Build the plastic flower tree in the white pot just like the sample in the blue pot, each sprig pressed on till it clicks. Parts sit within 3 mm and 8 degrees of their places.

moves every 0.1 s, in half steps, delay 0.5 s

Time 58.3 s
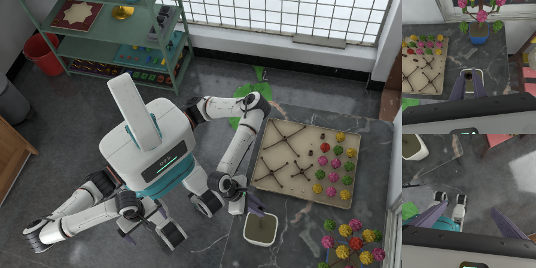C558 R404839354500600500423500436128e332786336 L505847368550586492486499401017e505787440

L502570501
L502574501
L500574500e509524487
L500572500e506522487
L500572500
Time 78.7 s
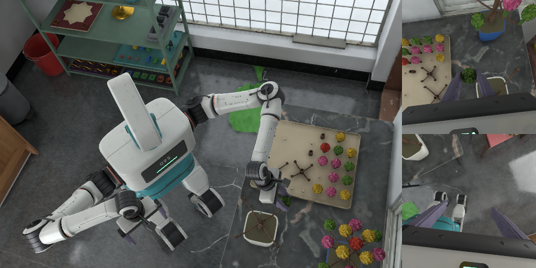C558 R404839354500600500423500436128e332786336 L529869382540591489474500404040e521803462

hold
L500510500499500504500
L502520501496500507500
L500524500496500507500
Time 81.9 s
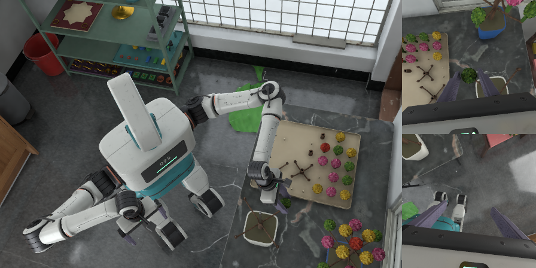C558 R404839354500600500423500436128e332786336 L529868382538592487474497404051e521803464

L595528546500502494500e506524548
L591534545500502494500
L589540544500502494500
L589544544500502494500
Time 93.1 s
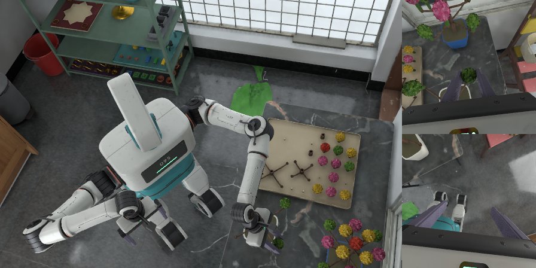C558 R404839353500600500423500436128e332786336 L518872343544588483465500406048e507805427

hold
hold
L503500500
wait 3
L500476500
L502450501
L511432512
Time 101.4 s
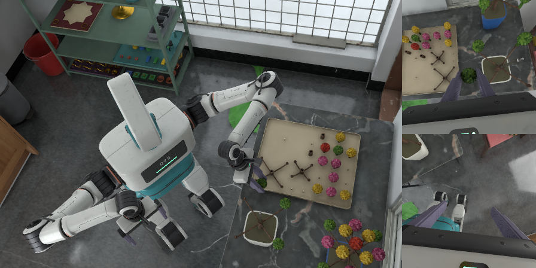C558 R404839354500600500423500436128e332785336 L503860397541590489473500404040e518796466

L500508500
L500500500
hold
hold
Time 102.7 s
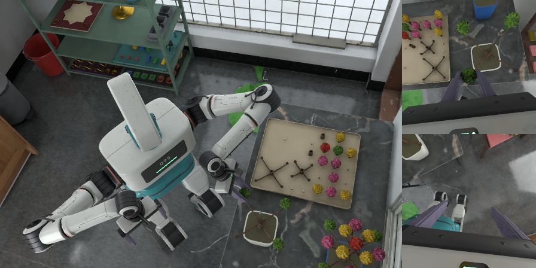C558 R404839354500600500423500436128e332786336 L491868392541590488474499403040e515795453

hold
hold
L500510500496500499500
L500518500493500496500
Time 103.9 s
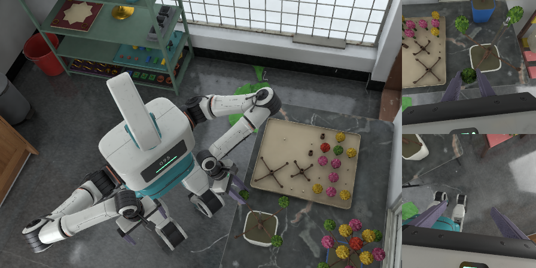C558 R404838354500600500423500436128e332786336 L490874393547585478473490404040e516798451

L505482494519500511500
L507474492522500514500
L505482494515500508500
L501494498
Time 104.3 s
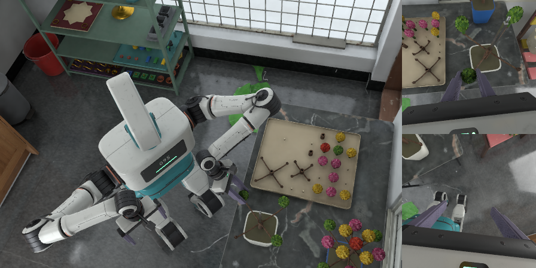C558 R404839354500600500423500436128e332786336 L490874393547586479473491404040e516797451

hold
hold
L502502501495500503500
L502506501489500506511
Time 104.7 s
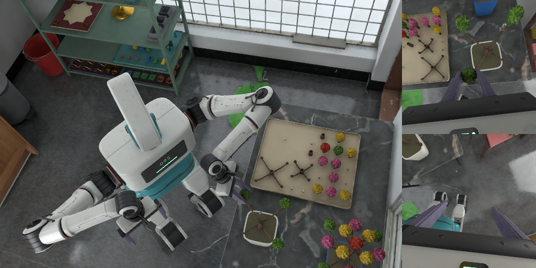C558 R404839354500600500423500436128e332786336 L491870392539592491474502404040e516796451

L502504501490500505500
hold
hold
hold
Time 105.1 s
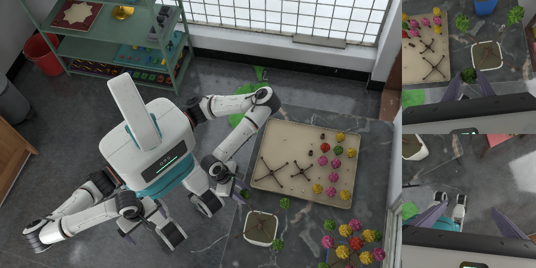C558 R404839353500600500423500436128e332786336 L491870392539592490474500404040e516796452

hold
hold
hold
L502478501
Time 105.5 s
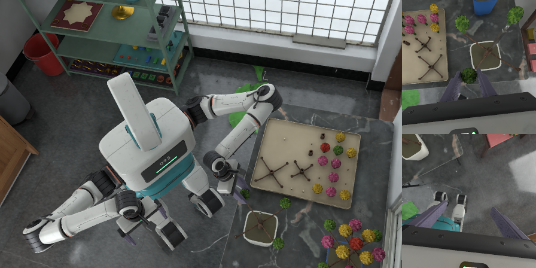C558 R404839354500600500423500436128e332786336 L491871392537592486474496404051e517797455

L505454504
L524440515
L546440527
L568456538501498498500e512506577
L581476547e514522584
L589494551e516538588
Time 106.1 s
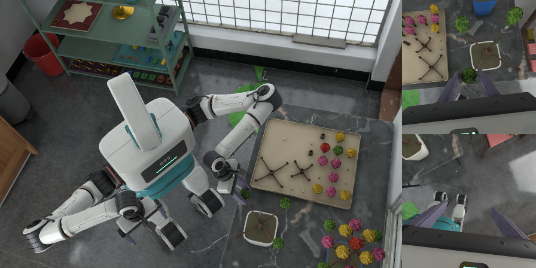C558 R404839354500600500423500436128e332786336 L491867392537592486474496404051e517796457

L590506552501500498500e511546584
L589514551e505548579
L587518549503498497500e501546572
L589522551
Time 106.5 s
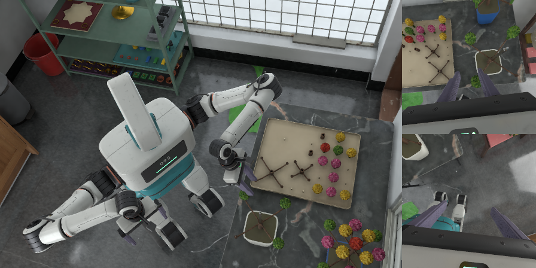C558 R404839354500600500423500436128e332786336 L503856399537592486474496403051e519798474

L587524549
L587526549501498496500
L587526549
L584530550
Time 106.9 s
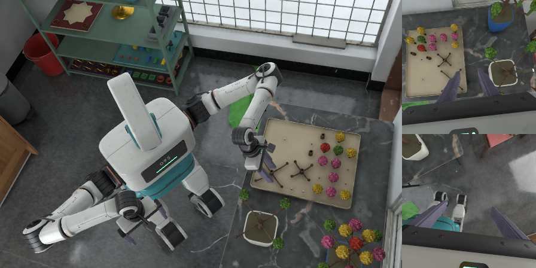C558 R404839354500600500423500436128e332786336 L522858411537592487474497404051e521808492

L583532548
L584532547501498498500
L583534548503498497500
L583536548
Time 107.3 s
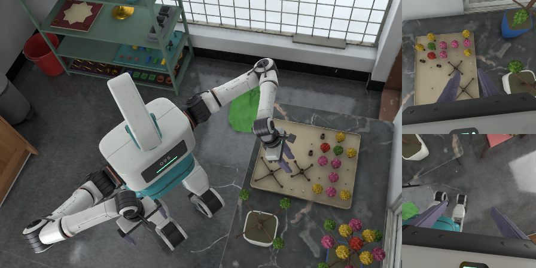C558 R404839354500600500423500436128e332786336 L541864422539591488475498403051e518819505

L583536548
L581538547500498497500
L582540545
L581544544
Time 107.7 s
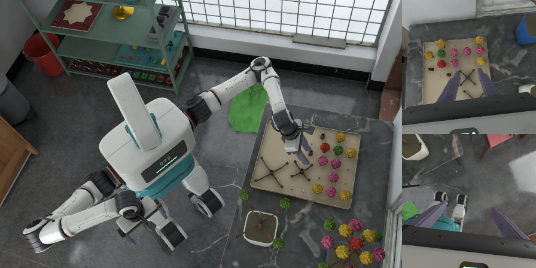C558 R404839354500600500423500436128e332786336 L560871433539591489476499403051e515825512

L577546543
L566550537
L554552529
L532546515500500497500
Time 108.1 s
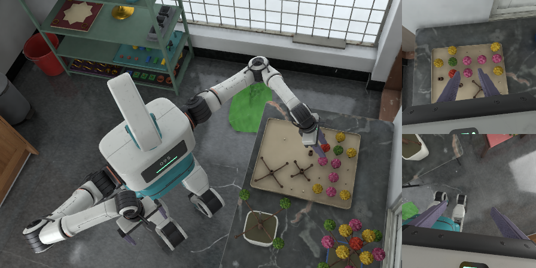C558 R404839354500600500423500436128e332786336 L578879444540591490476499403051e513828515

L511536502
L501520498
hold
hold
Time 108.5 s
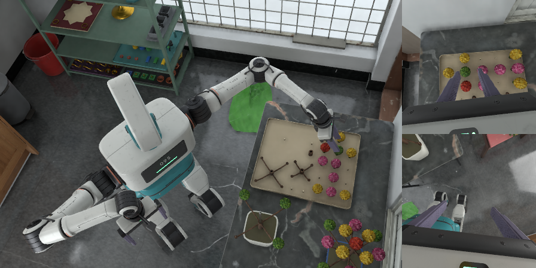C558 R404839354500600500423500436128e332786336 L594890453540591490476500403051e514829514

hold
hold
L500516497
L500534497502500501500
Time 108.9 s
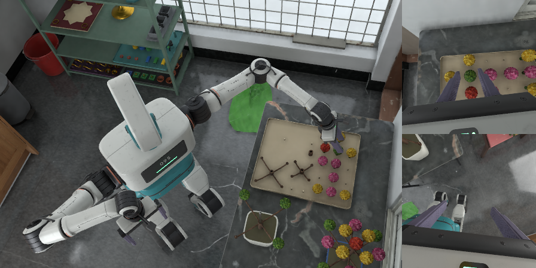C558 R404839354500600500423500436128e332786336 L596897455541591490476500403051e515829513

L500546497
L498548499
L499540502
L500528500
L500516500
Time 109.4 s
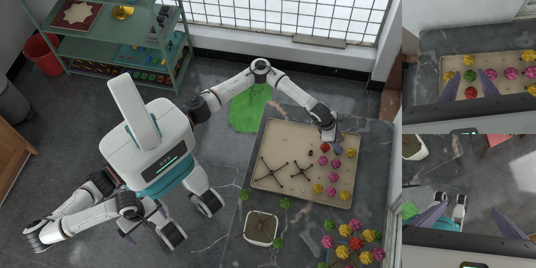C558 R404839354500600500423500436128e332786336 L596899454541591490476500403051e515829513

hold
hold
L500500500500500500460
L500500500500500500460
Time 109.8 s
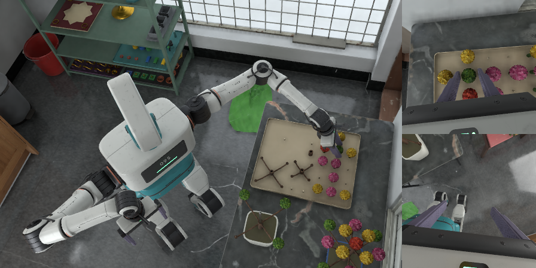C558 R404839354500600500423500436128e332786336 L596908454541591490476500403051e516830511

L500500500500500500460
hold
L500500500500500500460
L500500500500500500490
L500500500500500500490
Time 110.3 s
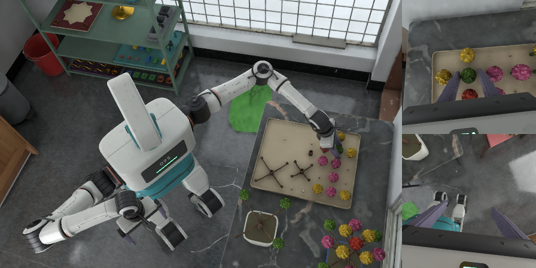C558 R404839354500600500423500436128e332786336 L596909454541591490476500403051e516830511

L500500500500500500490
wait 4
L498476499
L491450498
L468434491
L442432481
L424436471
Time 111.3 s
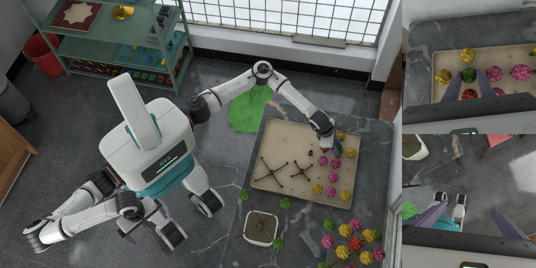C558 R404839354500600500423500436128e332786336 L596909454541591490476500403040e516830511

L417444465
L412450461
L411454456
L410456454500502503500
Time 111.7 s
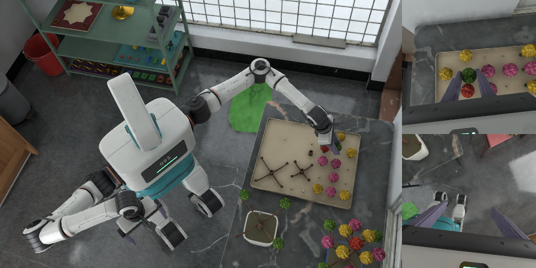C558 R404839354500600500423500436128e332786336 L589897452541591490476500403040e513830516

L411460449
L411462447
L411464444
L412466442e525470453
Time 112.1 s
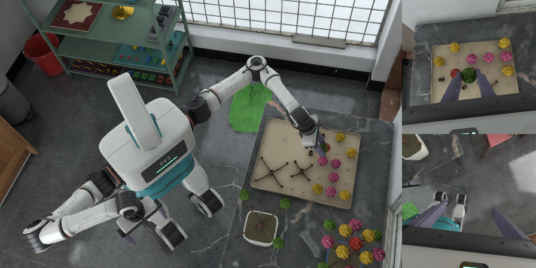C558 R404839354500600500423500436128e332786336 L571885443542590490476500403040e511830518

L415466439e527462444
L416468438500502500500e527458433
L416472435e525456423
L417472433
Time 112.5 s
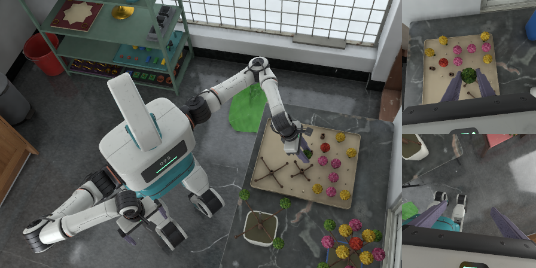C558 R404839354500600500423500436128e332786336 L551876432541591490476500403040e515827512

L419472432
L421476429500502503500
L424478426
L425478424e490456396
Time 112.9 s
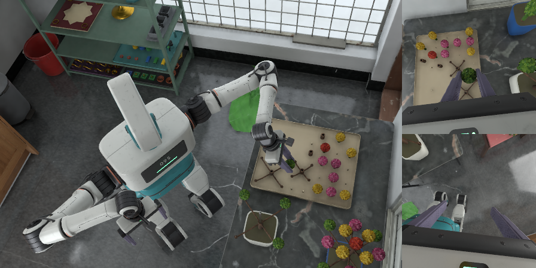C558 R404839354500600500423500436128e332786336 L533869418542590490475501403040e521818498

L427480423e480456398
L428482421
L431484418
L433488415497502500500
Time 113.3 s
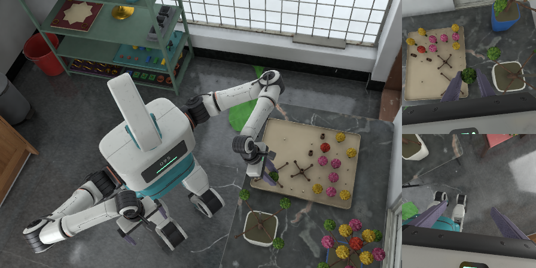C558 R404839354500600500423500436128e332786336 L516863402541591490475501403040e523808475

L435490414
L437494411
L440498411
L447508414
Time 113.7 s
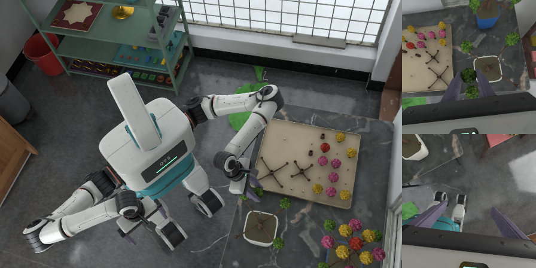C558 R404839354500600500423500436128e332786336 L500859385541591491475501403040e517800451

L459518425
L478530452
L493534481e492510485
L501522496
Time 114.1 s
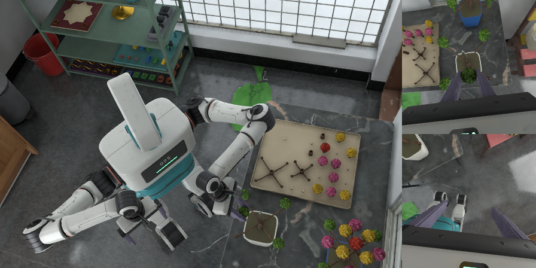C558 R404839354500600500423500436128e332786336 L486858365541591490475501403040e506798430

L503506500500502500500
hold
L500500500
hold
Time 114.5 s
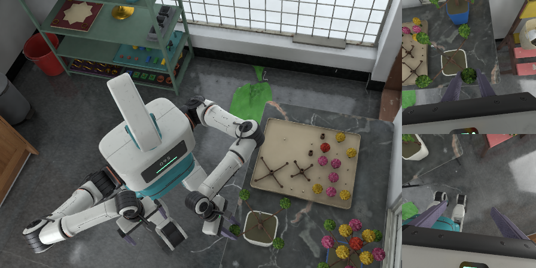C558 R404839353500600500423500436128e332786336 L480863354541591489474500403040e499800420

L498506499499500502500
L498512499497500500500
L500514500
L500514500
L501518498
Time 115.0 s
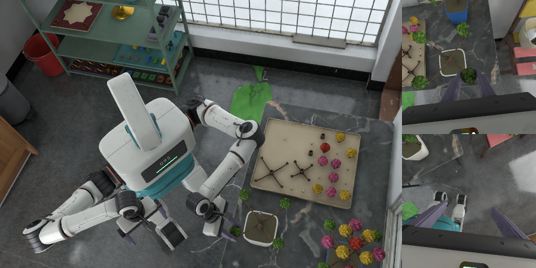C558 R404839354500600500423500436128e332786336 L480864354541591489473500404040e499801421

L500522500501500498500
L498522499502500494500
L497518497504500493500
L498510499502500494500
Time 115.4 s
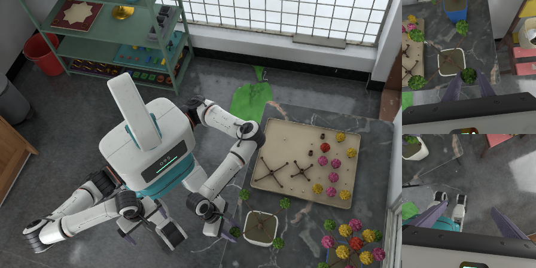C558 R404839354500600500423500436128e332786336 L480867354541591488473499404040e500802420

hold
hold
hold
L500510500503500497500
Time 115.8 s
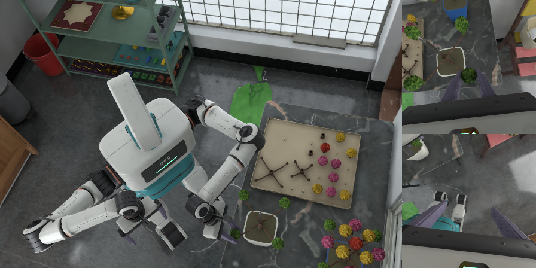C558 R404839354500600500423500436128e332786336 L480871354544589490474502404040e498804418

L498518499504500493500
L500522500505500491500
L502526501505500494500
L502528501
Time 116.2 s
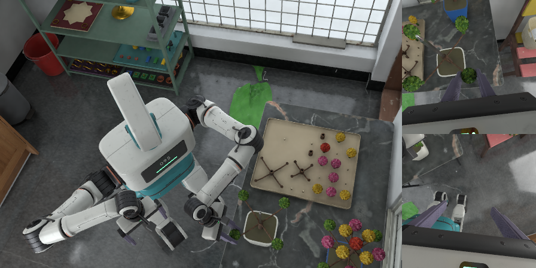C558 R404839354500600500423500436128e332786336 L480872354545589490474502404040e498804418

L503530503503500500500
hold
L503524503
L503510503500500506500
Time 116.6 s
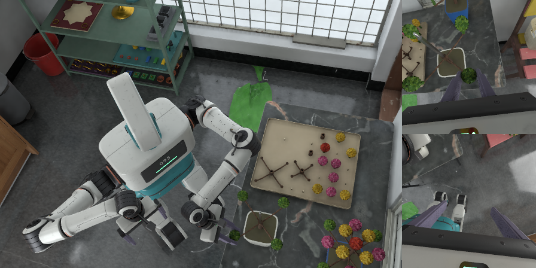C558 R404839354500600500423500436128e332785336 L479874353550586492474506404040e495804414

L503494503498500511500
L506482502493500520500
L507474504487500524500
L506480502491500516500
